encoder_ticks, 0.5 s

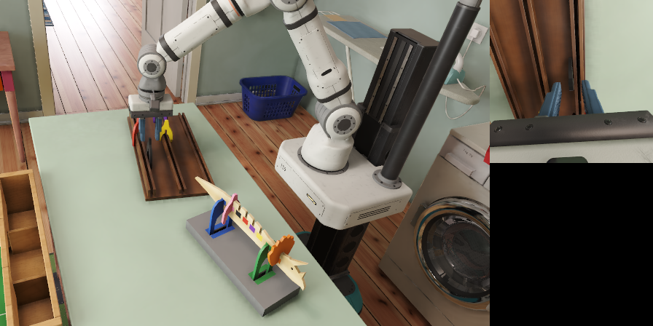R joints 20 30 102 0 48 -103, 561 -181 114, 0 0 -100, 99 -12 0, 30. Torso joints 440. Camera 876 767 770, -46 -67 -58, -87 46 16
2274,2391,3208,2047,2596,879,30,440

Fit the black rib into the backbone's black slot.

2274,2396,3218,2048,2575,878,0,440
